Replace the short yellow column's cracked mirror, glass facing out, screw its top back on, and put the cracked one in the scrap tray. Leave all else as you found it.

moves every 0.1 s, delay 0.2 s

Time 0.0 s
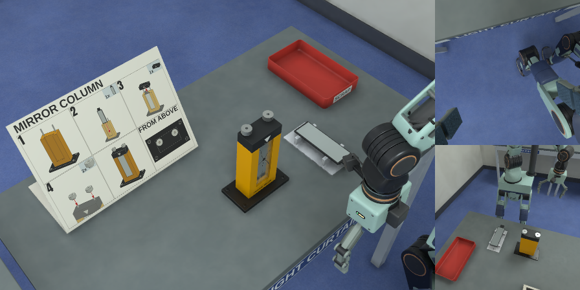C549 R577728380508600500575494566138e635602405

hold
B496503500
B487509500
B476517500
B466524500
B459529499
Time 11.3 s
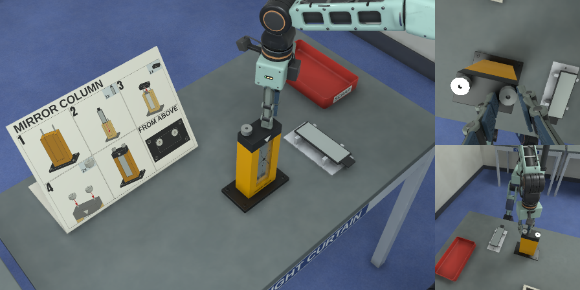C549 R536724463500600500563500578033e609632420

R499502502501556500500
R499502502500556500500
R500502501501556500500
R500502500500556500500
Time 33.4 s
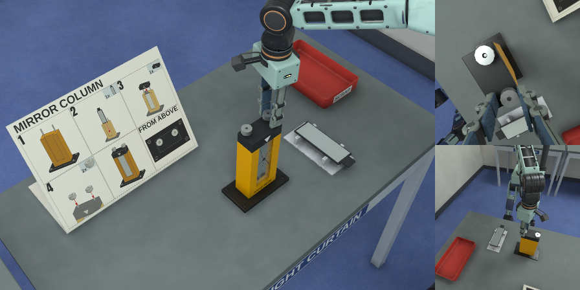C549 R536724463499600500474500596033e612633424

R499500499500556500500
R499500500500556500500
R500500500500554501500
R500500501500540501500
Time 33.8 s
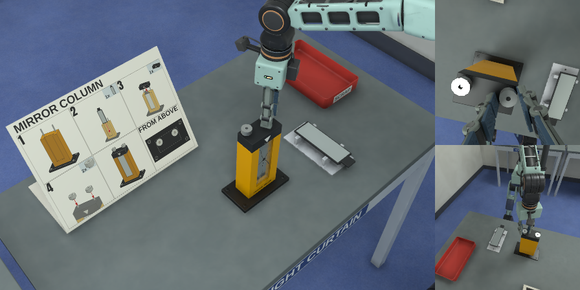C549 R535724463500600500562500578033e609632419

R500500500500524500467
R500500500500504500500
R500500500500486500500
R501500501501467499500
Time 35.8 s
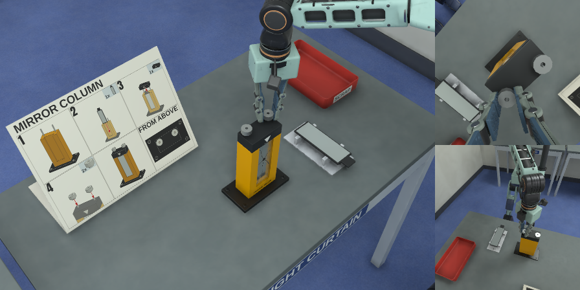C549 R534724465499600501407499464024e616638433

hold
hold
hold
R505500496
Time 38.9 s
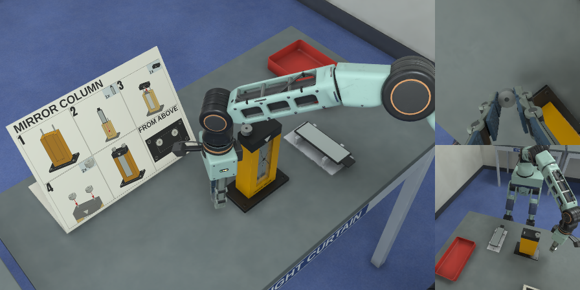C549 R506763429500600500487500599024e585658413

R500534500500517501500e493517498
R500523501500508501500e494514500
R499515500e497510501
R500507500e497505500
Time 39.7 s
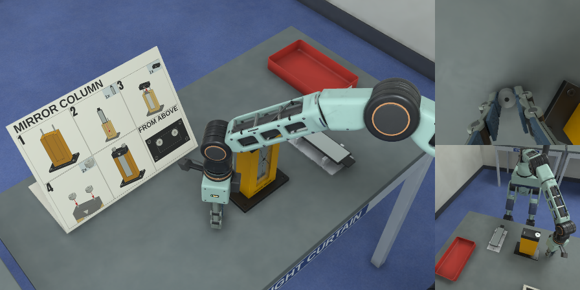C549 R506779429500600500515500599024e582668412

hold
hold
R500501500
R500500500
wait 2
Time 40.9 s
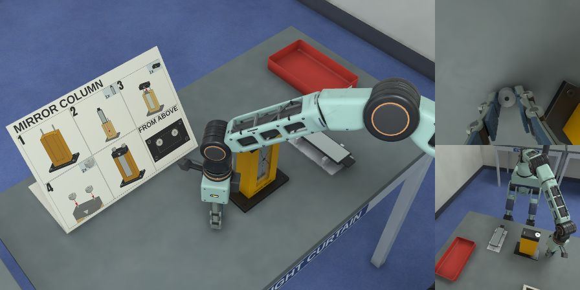C549 R506779430500600500515500599036e582668412

R500501500
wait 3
R500494499500506500500
R501485499500513500500
R501470499500522500500
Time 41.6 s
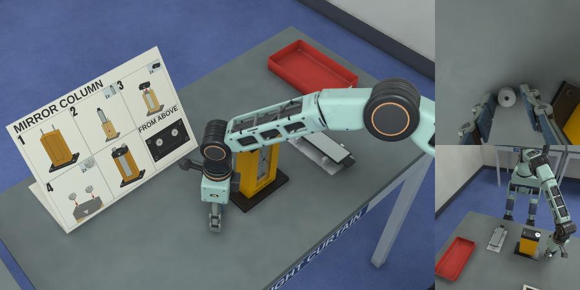C549 R506779429500600500518500598042e582667412

R500458500500529500500
R500450500500532500500
R501449500500533500500
R500449499500534500500
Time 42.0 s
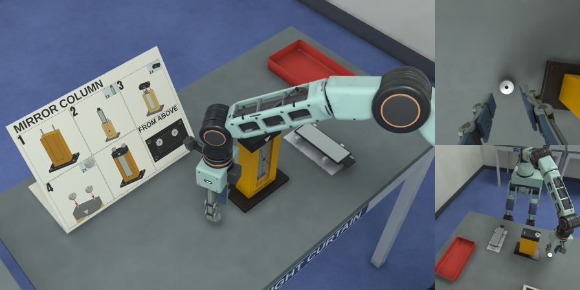C549 R506762429500600500555500584042e584656409

R500448499500535500500
R501449500500534500500
R501450500500534500500
R502455502500534500500
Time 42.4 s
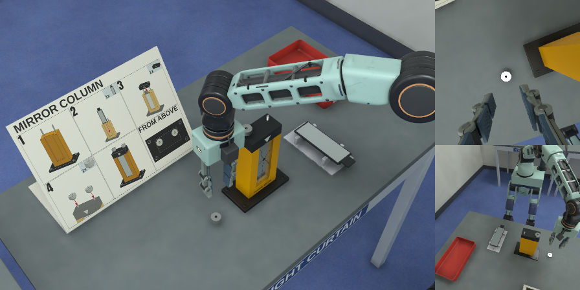C549 R506740429500600501589500545042e588646404

R504459505499534500500
R507466508499534500500
R509474512500535500500
R512483516500534499500
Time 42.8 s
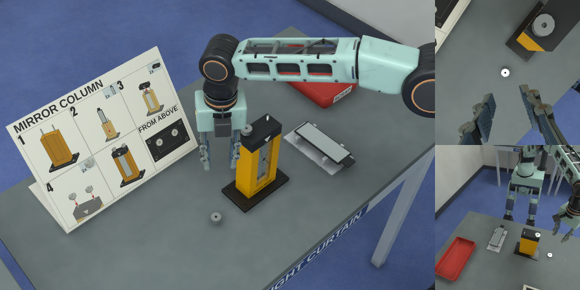C549 R507722431499600500600501496042e590640401

R514490520500534500500
R517496525500534500500
R519501526500534500500
R519504527500534500500
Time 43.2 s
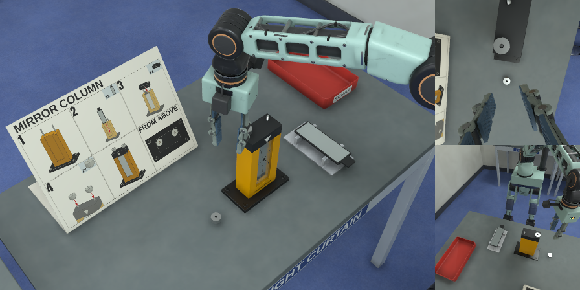C549 R513717440500600500585500447042e593637402

R518505526500532500500
R515510521500527500500
R510515515500519500500
R505517508500510500500
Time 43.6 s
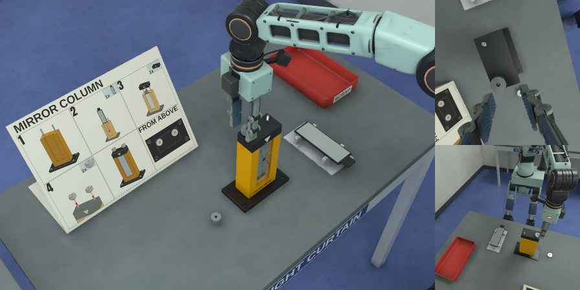C549 R521719450500600500552500414042e596635405

R502516503
R500510500
hold
hold
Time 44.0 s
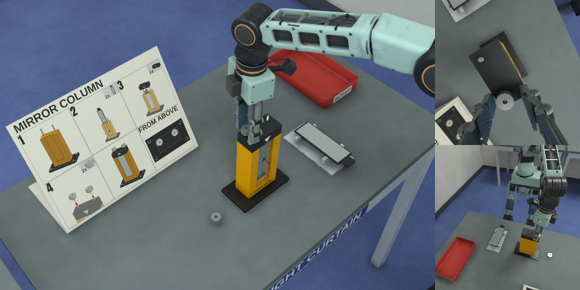C549 R523724452500600500544500410042e595636406

R500504500500499500460
R500504500500499500460
R500504500500500500460
R499504501501500500463
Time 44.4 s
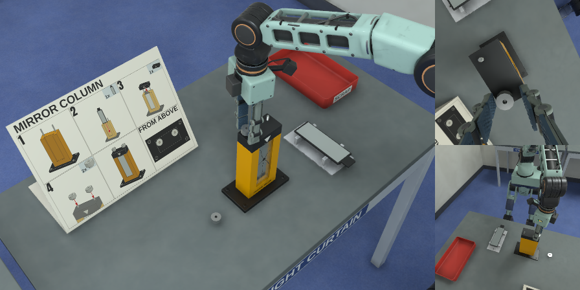C549 R523724452500600499544499410037e595636406

hold
hold
hold
hold
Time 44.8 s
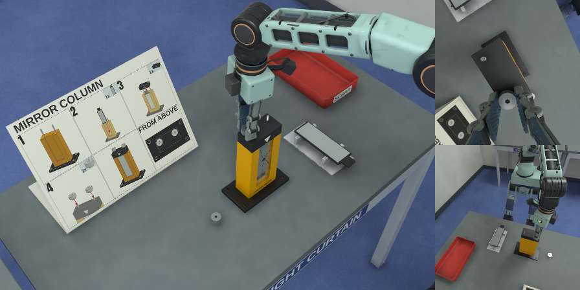C549 R522725453500600500543500410024e595636406

R502504496500491499500
R502504496500481499500
R502504496500465499500
R502504497500452499500e506499509
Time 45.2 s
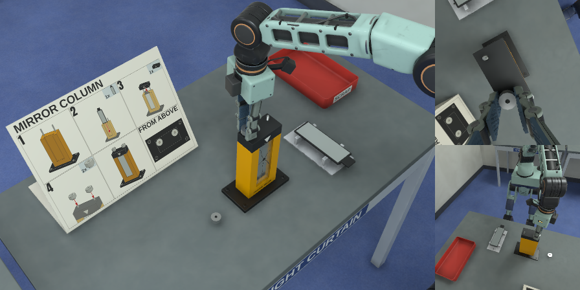C549 R522724453500600500554500416024e596636407

R502504497500446499500e507499511
R502504497500446499500e506500510
R502504497500445498500
R502504497500445498500
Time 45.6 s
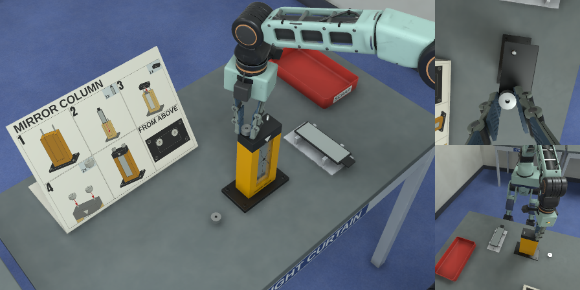C549 R522724453499600501597501474024e598636411

R503504497500445498500
R503504497499445498500
R503504497499445498500
R503504497500445498500
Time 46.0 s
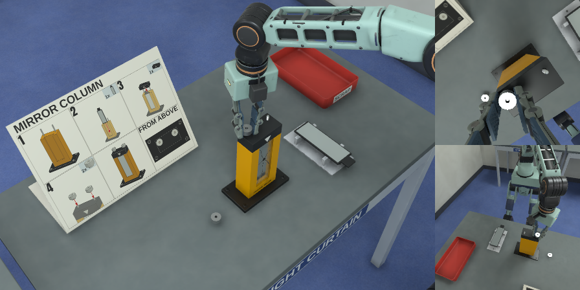C549 R522724453498600501586501552024e601636414

R503505497500445497500
R503505497500445497500
R503505498500445497500
R503505498500445498500
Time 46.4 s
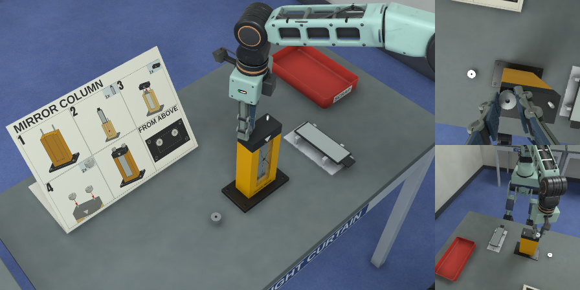C549 R522724453498600501522500598024e602637418

R503505498500445498500
R503505498500446498500e504506512
R503505498500446498500e504507512
R503505498500445498500e503506510
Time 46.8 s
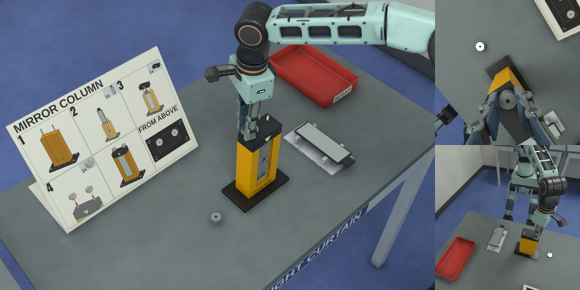C549 R522724453498600500445499584024e604639422

R503505498501445498500e503506509
R503505498500445498500
R503505499500445498500
R503505499500445498500
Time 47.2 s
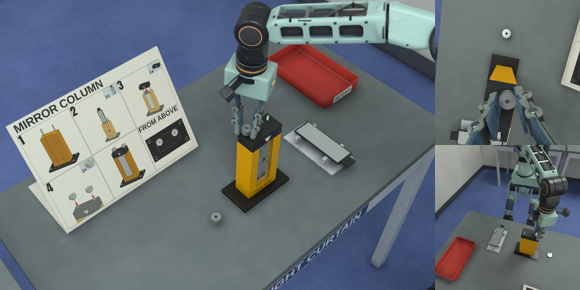C549 R522724453499600500402499518024e606641426

R503506499500445498500
R503506499500447498500
R503506499500459498500
R503506499499475498510
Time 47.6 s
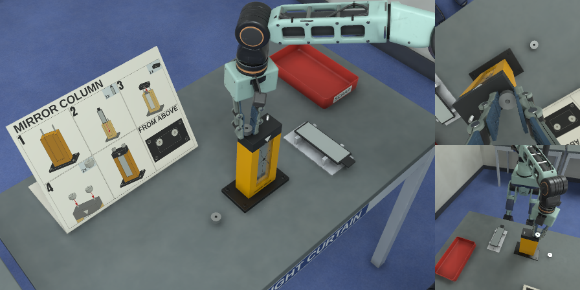C549 R522724453498600500418499442024e607643429

R503505499499495498509
R503505499500513498500
R501505498500533499500
R500504498500548500500
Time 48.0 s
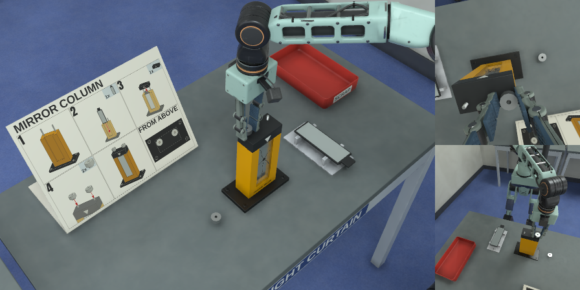C549 R523724453500600500421500439032e607644429

R500505499500555501500
R500505499499556501500
R500505497499556500500e498497495
R499505497500556500500
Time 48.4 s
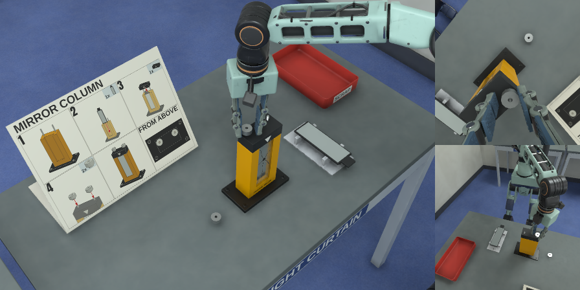C549 R523724453499600500400499504033e606641426

R499505497500557501500
R499505497500557501500
R499505498500556501500
R498504498500557501500
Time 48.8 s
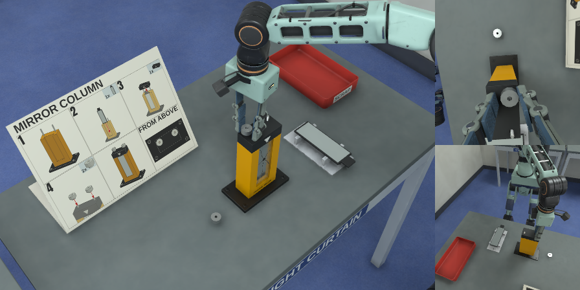C549 R523724453500600500436500577033e604639423

R497504499500556501500
R497504499500556500500
R497504499500557500500
R498504500501556501500
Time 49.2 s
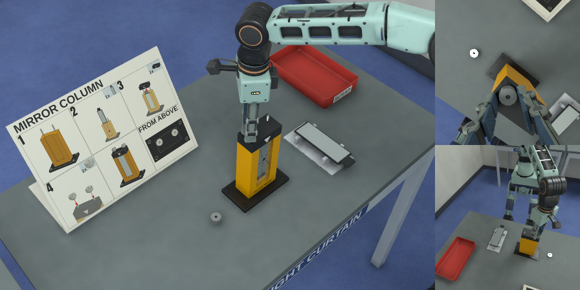C549 R523724452500600500514500599033e603637418

R498504501501557501500
R499504500500556500500
R499504500500556500500
R499504498500556501500
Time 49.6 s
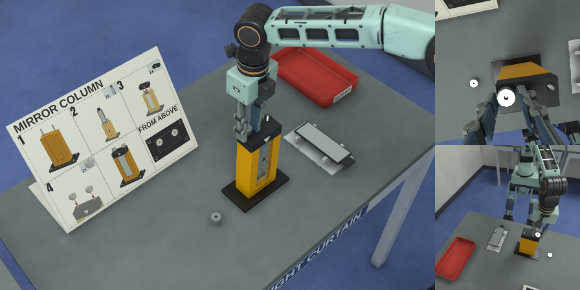C549 R523724453500600500583500556033e600636414

R500504500500556501500e497499493
R499504497499556500500e496501493
R499504497500556500500e495500491
R499504497500554500500
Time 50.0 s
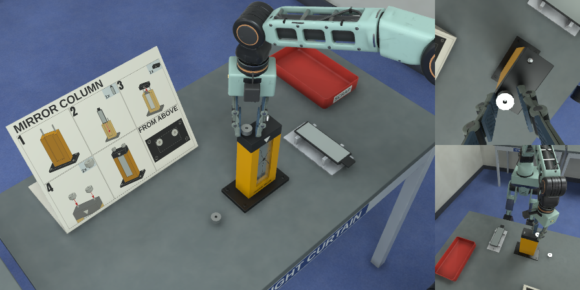C549 R523724453500600500597500476033e598636411

R499504498500541500500
R499504498500525500467
R499503498501505500500
R499503498501486500500
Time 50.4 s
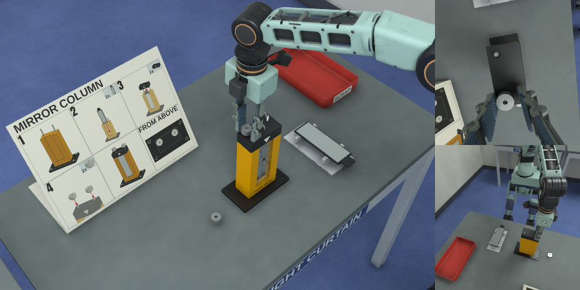C549 R523724453501600500566499425033e596636408

R500503498500466500500
R501503496499451499500
R502503496499444499500
R502503496500443499500
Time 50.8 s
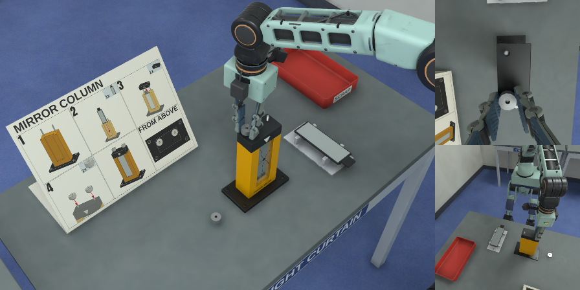C549 R522724454500600501595501468024e598636410

R502503496500442499500
R503503496499443498500
R503504496499443498500
R503504496499442498500
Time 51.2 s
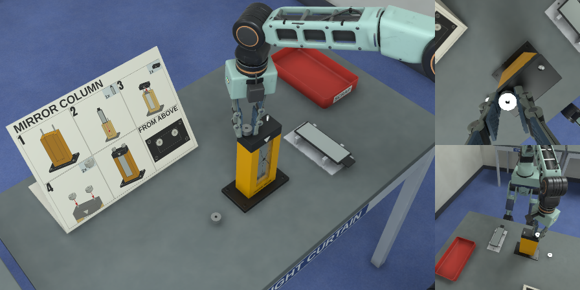C549 R522724453499600501592501540024e600636413

R503504497499443497500
R504504497500442497500
R504504497500443498500e506504513
R504504497500443498500
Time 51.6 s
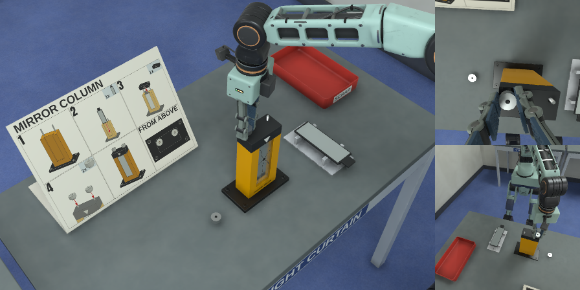C549 R522724453498600501532500595024e602637417

R504504498500443497500
R503504498500443497500
R503504498500443498500
R503504498500442498500
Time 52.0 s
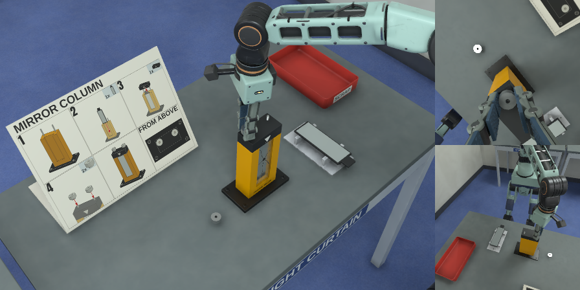C549 R522724453499600500451499587024e604639422

R503504498500442498500
R503504498499443498500
R503505498499443498500
R503505499499443498500
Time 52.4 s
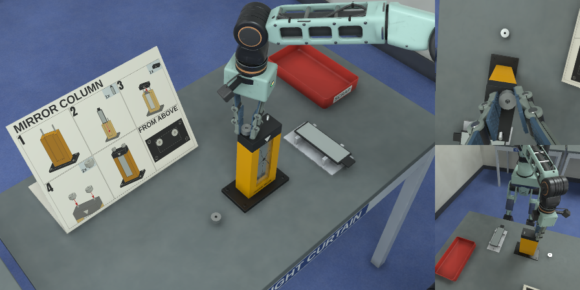C549 R522724453499600500402499522024e605641425

R503505499500442498500e504508512
R503505499500445498500e505509512
R503505499499458498500e503507508
R503505499499473498500e501505504
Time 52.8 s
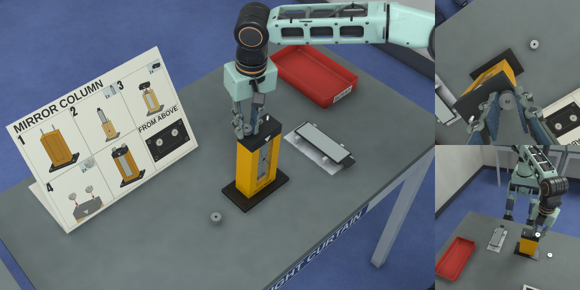C549 R522724453499600501418500443024e607644429

R503505499499486498500
hold
hold
R500500500500500500500
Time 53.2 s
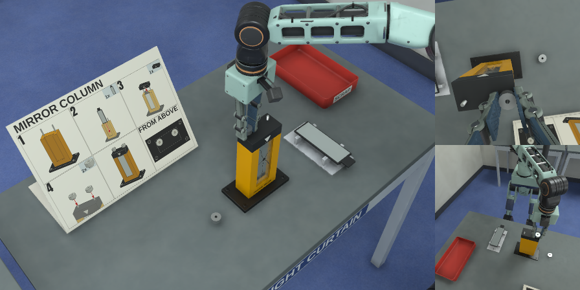C549 R522724453499600500433499425024e607645430

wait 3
R502502499500506499510
R503504499500517499509
R503504499500534499500
R501504499499548500500
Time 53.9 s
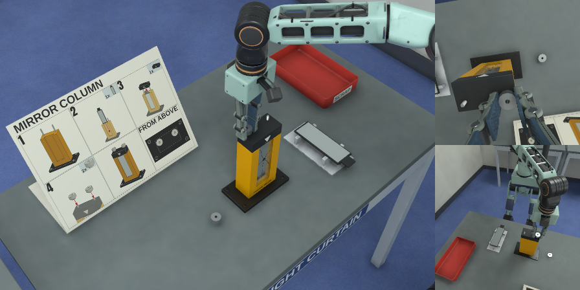C549 R522724453500600500425500433031e607644429

R500504499500554501500
R500504500500557500500
R499504498500557500500
R500504499500556501500
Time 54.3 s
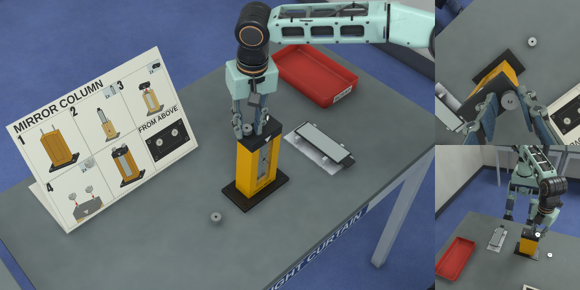C549 R523724453500600500400500493033e606641426

R500504500500557501500
R499504499500556501500
R498504498500556500500
R498504498500557501500e497497493
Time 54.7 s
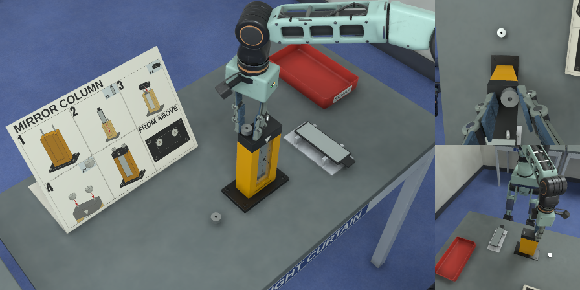C549 R523724453500600500428500569033e604639422

R498504499500557501500
R498503499501557501500
R497503499501556500500
R498503499500557500500
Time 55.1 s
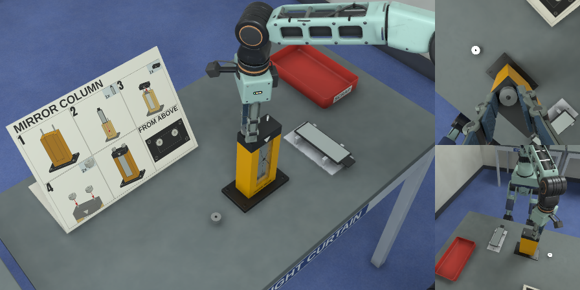C549 R523724453500600500503500600033e603637419

R498503501500556501500
R498503502501556501500
R499503500500556500500
R500503498500556501500
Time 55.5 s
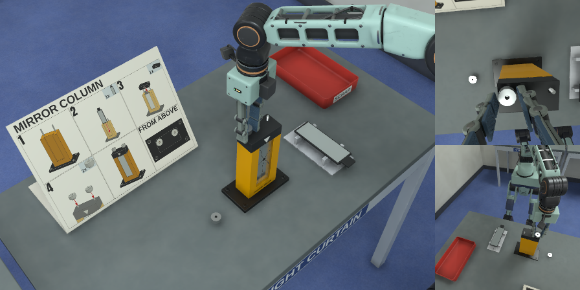C549 R523724453500600500577500564033e600636414

R500503500500556501500
R499503498499556501500
R499503498500557500500
R499503498500553500500
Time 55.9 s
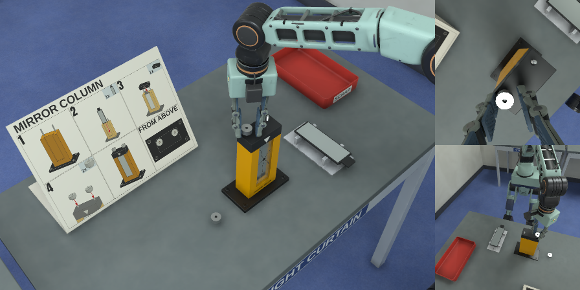C549 R523724453500600500597500475033e598636410

R499503499500541501500
R499503499500525501467
R499503499500505500500
R499502499500486499500
